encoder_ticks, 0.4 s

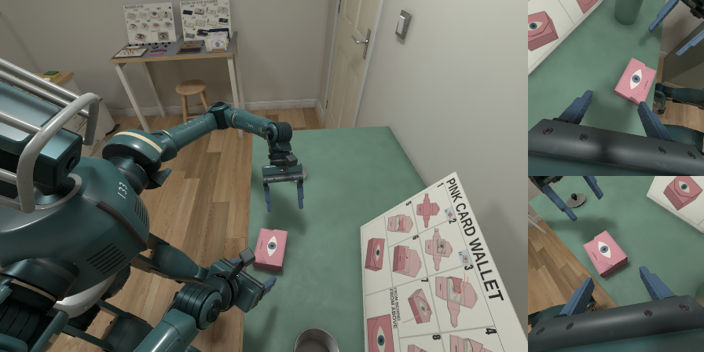R joints 114 36 -114 118 -87 29 15, 434 12 91, 26 66 -71, 93 -38 -1, 80. L joints 78 66 -68 106 -70 71 -36, 471 215 102, 18 -59 -79, -96 -30 0, 80. Torso joints 267. Base. Camera 545 -242 680, -19 69 -70, 97 22 -6
3349,2463,746,3394,1056,2375,2221,80,2939,2799,1279,3251,1253,2853,1643,80,267,0,0,2048

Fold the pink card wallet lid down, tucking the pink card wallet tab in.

3332,2488,761,3387,1110,2382,2126,80,2917,2830,1294,3251,1291,2824,1603,80,267,0,0,2048
